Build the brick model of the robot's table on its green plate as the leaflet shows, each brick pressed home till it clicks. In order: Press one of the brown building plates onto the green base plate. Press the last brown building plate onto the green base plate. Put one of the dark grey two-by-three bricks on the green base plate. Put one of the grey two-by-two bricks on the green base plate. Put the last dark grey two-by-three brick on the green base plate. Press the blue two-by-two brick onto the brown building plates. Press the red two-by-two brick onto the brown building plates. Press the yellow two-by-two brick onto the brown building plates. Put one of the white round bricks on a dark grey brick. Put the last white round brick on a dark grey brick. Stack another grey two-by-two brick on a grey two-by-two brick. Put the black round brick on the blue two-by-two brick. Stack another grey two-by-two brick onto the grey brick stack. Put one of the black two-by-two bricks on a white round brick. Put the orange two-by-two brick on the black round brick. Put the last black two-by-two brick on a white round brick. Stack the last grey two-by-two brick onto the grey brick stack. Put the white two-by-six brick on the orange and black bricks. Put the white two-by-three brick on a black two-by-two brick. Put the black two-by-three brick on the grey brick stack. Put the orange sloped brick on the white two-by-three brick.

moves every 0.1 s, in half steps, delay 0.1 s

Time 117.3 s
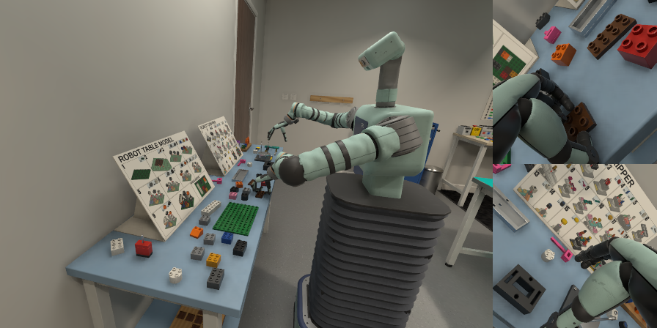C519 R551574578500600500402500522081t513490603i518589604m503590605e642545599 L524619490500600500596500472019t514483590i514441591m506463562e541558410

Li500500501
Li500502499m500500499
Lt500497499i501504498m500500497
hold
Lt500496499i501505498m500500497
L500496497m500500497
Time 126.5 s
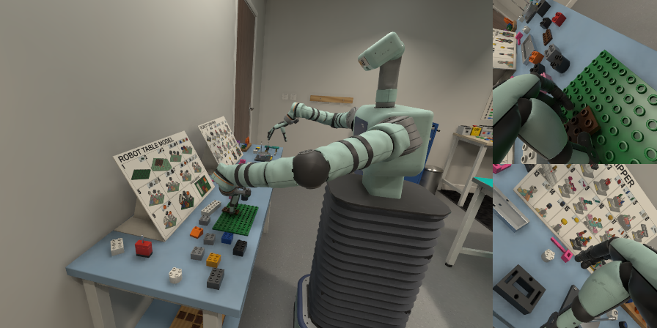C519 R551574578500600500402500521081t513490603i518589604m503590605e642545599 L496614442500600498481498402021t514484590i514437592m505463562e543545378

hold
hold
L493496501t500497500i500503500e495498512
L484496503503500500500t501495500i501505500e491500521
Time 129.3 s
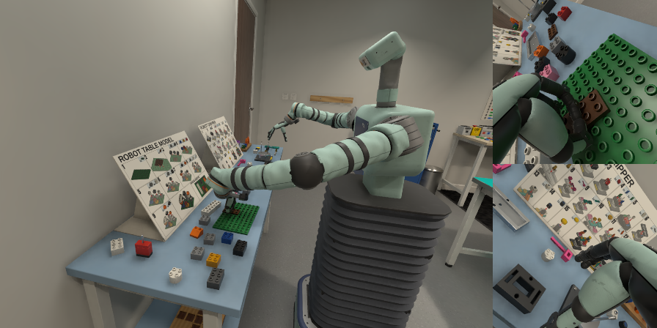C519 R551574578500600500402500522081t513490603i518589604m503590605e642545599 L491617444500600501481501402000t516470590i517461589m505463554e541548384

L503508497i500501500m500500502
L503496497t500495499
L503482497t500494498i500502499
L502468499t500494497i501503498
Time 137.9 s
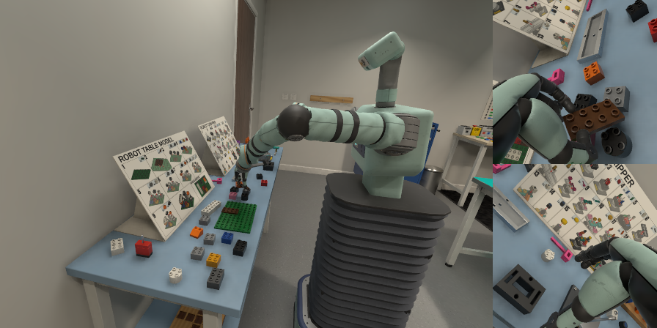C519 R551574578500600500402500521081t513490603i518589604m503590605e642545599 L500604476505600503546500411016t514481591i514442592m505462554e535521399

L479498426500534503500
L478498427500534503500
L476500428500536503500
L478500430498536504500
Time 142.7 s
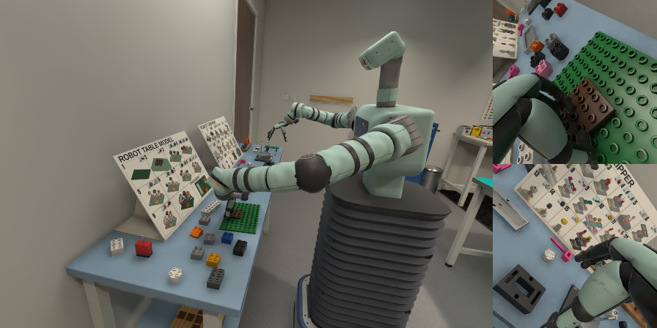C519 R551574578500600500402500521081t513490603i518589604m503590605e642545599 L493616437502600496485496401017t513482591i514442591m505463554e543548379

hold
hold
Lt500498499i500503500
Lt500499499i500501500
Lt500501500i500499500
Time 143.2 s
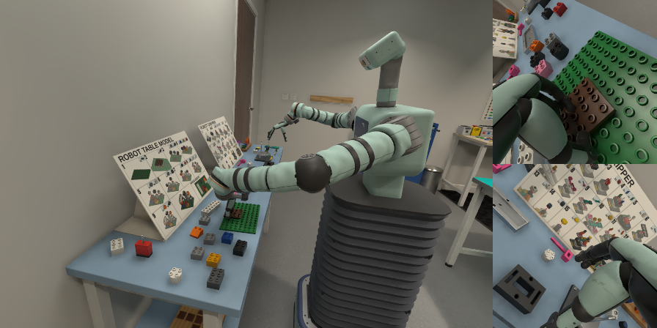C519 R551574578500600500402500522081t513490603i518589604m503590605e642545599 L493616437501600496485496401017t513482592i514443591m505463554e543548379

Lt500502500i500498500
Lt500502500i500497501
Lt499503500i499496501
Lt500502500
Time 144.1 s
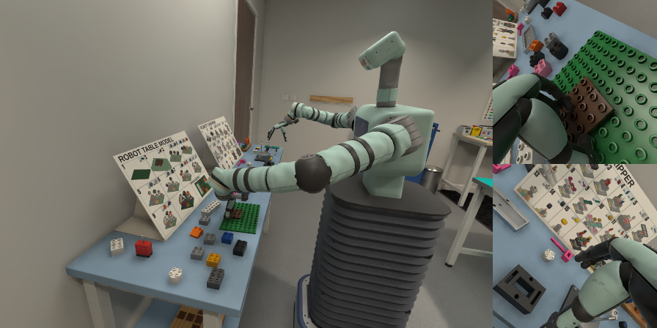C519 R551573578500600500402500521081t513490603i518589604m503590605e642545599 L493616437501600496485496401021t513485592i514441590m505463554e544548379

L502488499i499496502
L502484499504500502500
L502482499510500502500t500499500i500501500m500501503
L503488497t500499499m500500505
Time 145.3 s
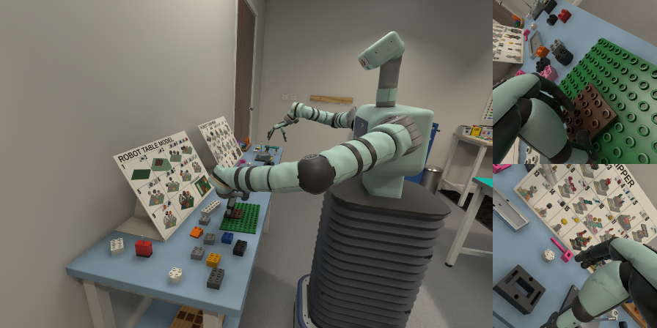C519 R551574578500600500402500521081t513490603i518589604m503590605e642545599 L494613437500600500485500401016t514481591i514441592m505464562e545547375

Lt500498500i500505500
L502500499t500498500i500505500
L502504499t501497500i501505500
L502506499t501496500i501505500
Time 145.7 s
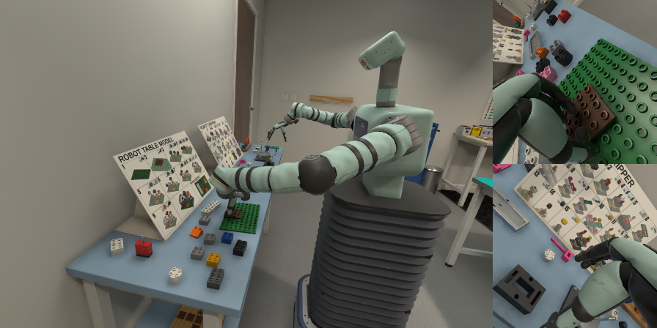C519 R551574578500600500402500522081t513490603i518589604m503590605e642545599 L494613437500600500485500401010t514478591i515447592m505464562e545547375

L502506499t501496500i501505500
Lt500496500i500505500e497498505
L505500496t500497500i500505500
Lt500497500i501505500
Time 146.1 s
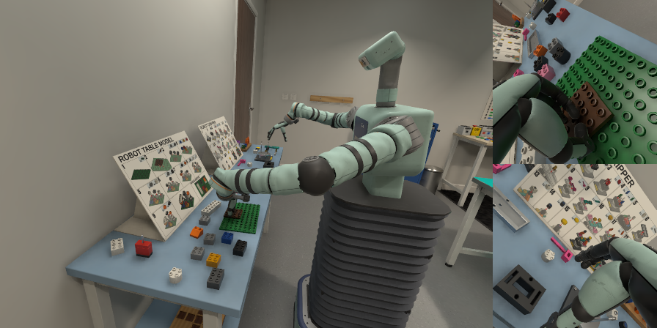C519 R551573578500600500402500522081t513490603i518589604m503590605e642545599 L494615437500600500485500401003t515474590i516453592m505464562e545547376

L504500499t500497500
L504500502t500496500
L501500502t500496500i500502499
L499500498t500496500
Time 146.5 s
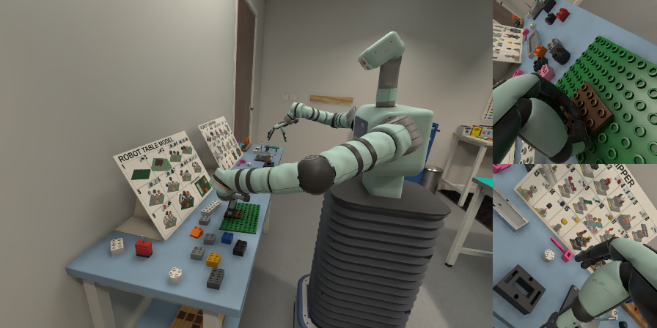C519 R550574578500600500402500522081t513490603i518589604m503590605e642545599 L494615437500600500485500401000t515470590i516457592m505464562e545547376

L499500496t500496500
L500500494t500496500
L502504496t500500499
L503508500t501497498i501505497m500500499
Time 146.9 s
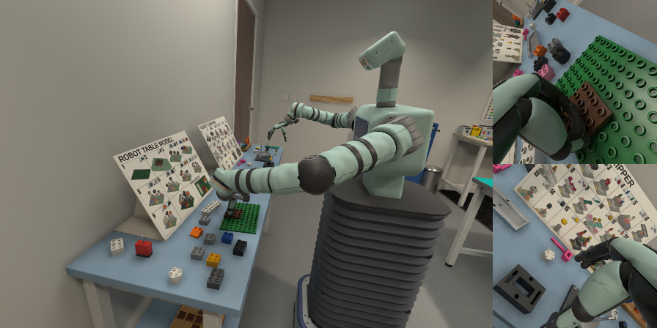C519 R551573578500600500402500521081t513490603i518589604m503590605e642545599 L494615437500600500485500401000t515466590i516457592m505464562e545547376

L503514500t501494496i501508495m500500497
L503520497t502491496i502509495
L503522497m500500497
L504524499m500500497
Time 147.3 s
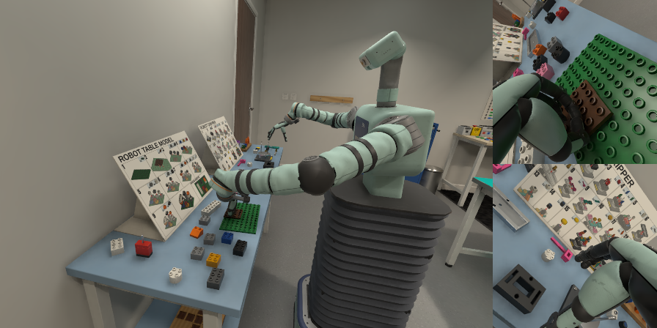C519 R551573578500600500402500521081t513490603i518589604m503590605e642545599 L494616437499600500485500401000t515466589i517459590m505464560e545548376

Lt502492497
L502520499m500500497
L502510499
L502498499m500500498
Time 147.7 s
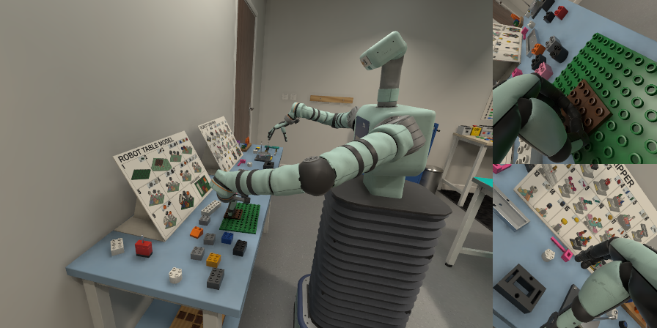C519 R551574578500600500402500521081t513490603i518589604m503590605e641545599 L494616437499600500485500401000t514467588i516459590m505463557e545549377

L502484499m500500498
L502470499
L504462499t502491496m500499498
L506462498
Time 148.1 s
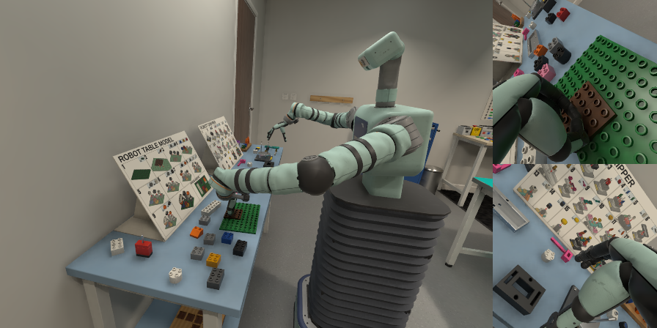C519 R550574578500600500402500522081t513490603i518589604m503590605e642545599 L493614437500600500485500401000t514466589i516459591m505463554e545547375

L504476499
L502490499
hold
hold
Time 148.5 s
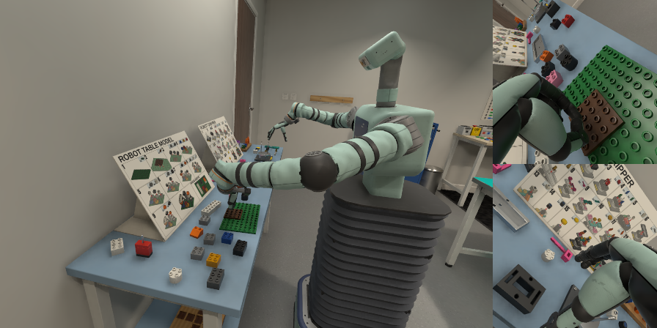C519 R551573578500600500402500522081t513490603i518589604m503590605e642545599 L494609437500600500485500401000t514466590i516459591m505462553e545544374

Li502507495
Lt502495500i500502502m500501503
Lt500506510i498487512m500503516
Lt500528516i499467515m498487542
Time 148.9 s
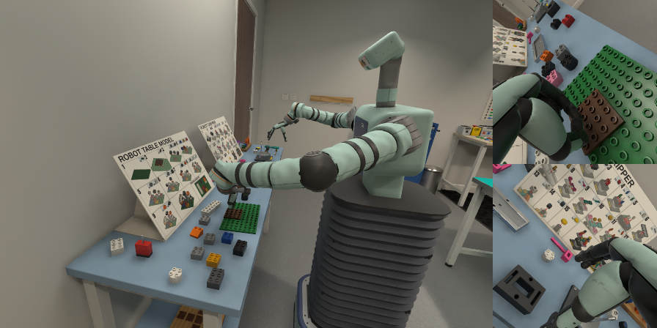C519 R551573578500600500402500522081t513490603i518589604m503590605e642545599 L494609437500600500485500401000t514466591i516458593m505463555e545544374

Lt497540511i501461509m497460547
Lt498534504i502470502m497446534
Lt500521498i503484498m500458512
Lt501510498i502493498m501481501
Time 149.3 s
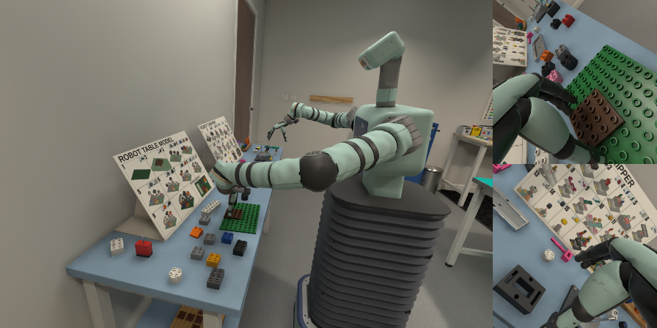C519 R551574578500600500402500522081t513490603i518589604m503590605e642545599 L494609437500600500485500401071t512503605i516417606m502423606e545544374

Li502495499m501493499
Li501497499
hold
Li500499500
hold
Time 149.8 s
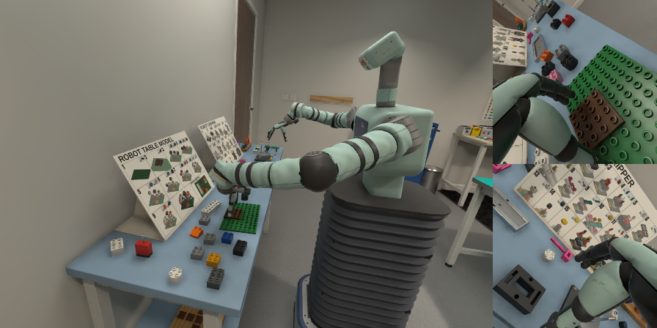C519 R551574578500600500402500522081t513490603i518589604m503590605e642545599 L494609437500600500485500401081t513510603i518412604m503411605e545544374

Lt500499501i500501501m500501500
L502496493500496500500t500489501i500511501m500506500
L500496484500490500500t500484501i500512501m500512500
L501496473500484500500t500488501i500513500m500512500
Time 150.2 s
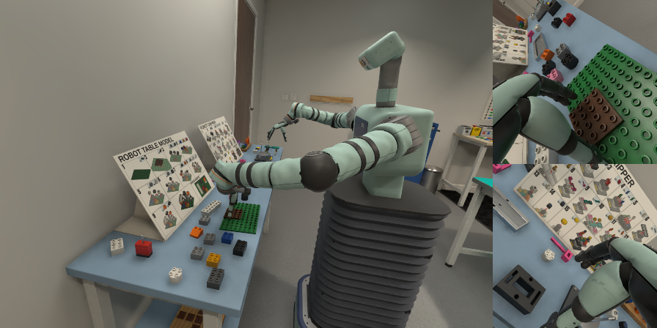C519 R551574578500600500402500521081t513490603i518589604m503590605e642545599 L494609436500600500488500401077t513506604i518418606m503414605e545544373

L500494463500478500500t500492500i500511500m500512500e512486471
L498492452500472500500i500505500m500510500e517482465
L498492444500468500500t500499498i500505500m500505500e525482461
L497492440500466500500t500504499i500501500m500501500e527482461
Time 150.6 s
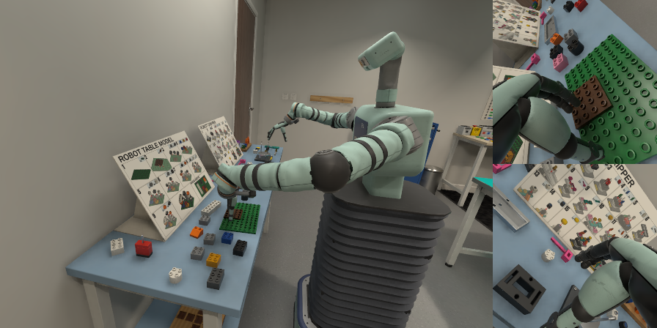C519 R551574578500600500402500521081t513490603i518589604m503590605e642545599 L493608427500600500506500400053t513494605i518429605m503429605e549541366

L497492440500464500500t500497500i500506500m500502500e529482463
L497492440500464500500t500497500i500501500e526482465
L497492440500466500500t500495500e524480469
L498494442500466500500t500495500i500502500m500502500
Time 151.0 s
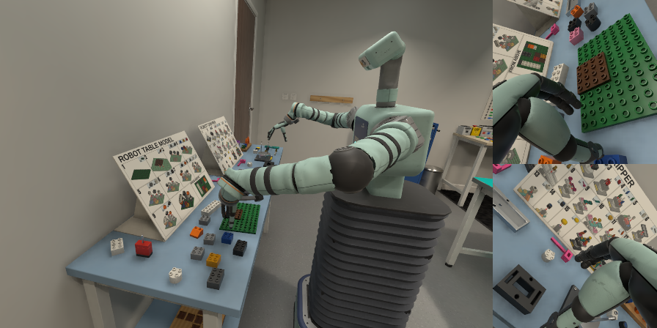C519 R551574578500600500402500522081t513490603i518589604m503590605e642545599 L492607414500600500533500406048t513493605i518433605m503431605e555536358

L497490440500464500500t500490499i500506499m500504499
L498492439500464500500t500499500i500499500m500499500
L498492442500464500500m500499500
L498490442500464500500
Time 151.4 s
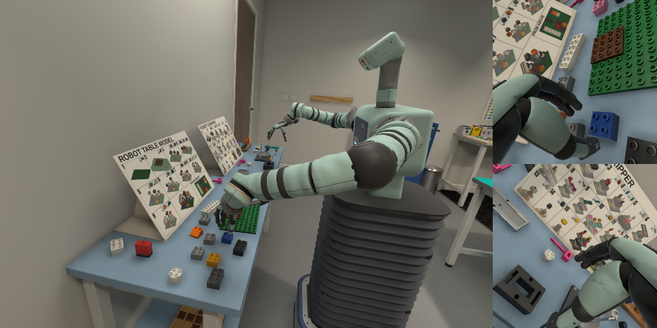C519 R551573578500600500402500521081t513490603i518589604m503590605e642545599 L491606401500600500558500418041t513487604i518434605m503432605e561532351

L497492440500464500500
L497492440500464500500
L498492442500464500500
L498490442500466500500
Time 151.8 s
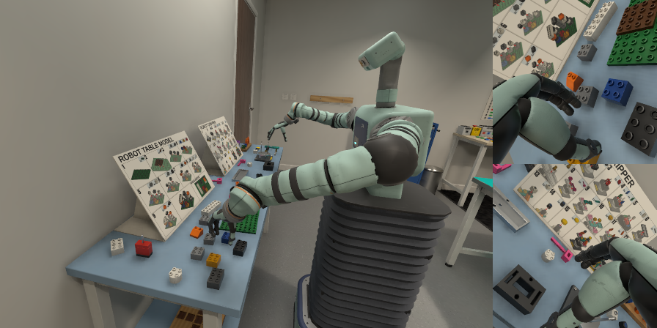C519 R551573578500600500402500521081t513490603i518589604m503590605e642545599 L490604387500600500578500438045t513490605i518432605m503432605e566527347

L497492440498466501500
L497492440498464501500e509478495
L498492442500464500500e506480498
L497494447500468500500
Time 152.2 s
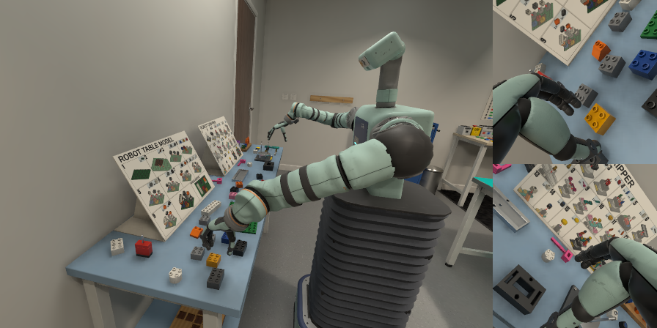C519 R551573578500600500402500522081t513490603i518589604m503590605e642545599 L489603374500600500592500461045t513490605i518432605m503432605e570522345

L498496454500472500500
L499502464500478500500
L499508477498486501500
L501508489
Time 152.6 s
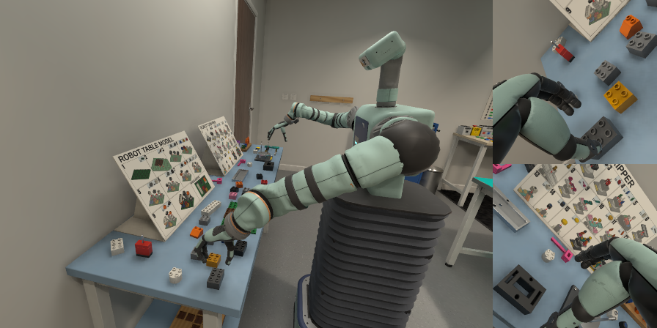C519 R551573578500600500402500521081t513490603i518589604m503590605e642545599 L488604365500600501598500480045t513490605i518432605m503432605e571520345

L502502496500498500500
hold
hold
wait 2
L501496502
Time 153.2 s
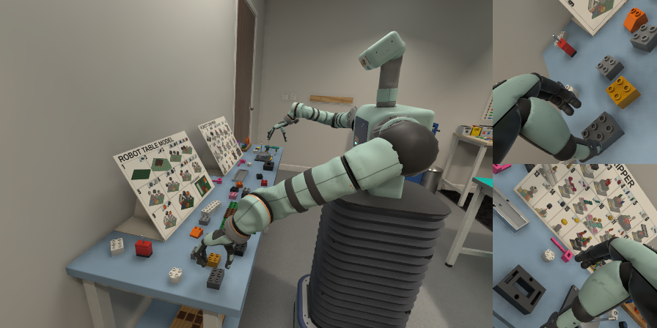C519 R551573578500600500402500522081t513490603i518589604m503590605e642545599 L488605364500600500598500481045t513490605i518432605m503432605e571521345

L503496503
hold
hold
L502498499
L500506497
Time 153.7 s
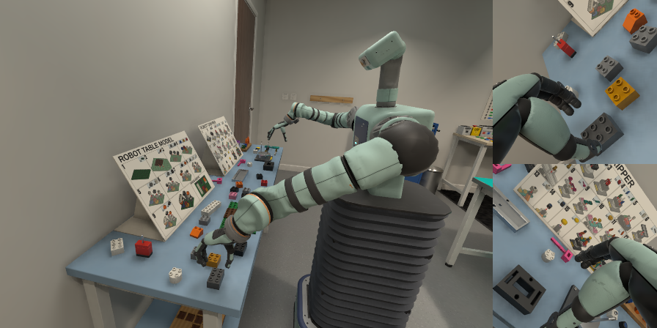C519 R551573578500600500402500522081t513490603i518589604m503590605e642545599 L488605365500600500598500481045t513490605i518432605m503432605e571521345

L500518497497500500500
L502530499
L502534499
L502530499
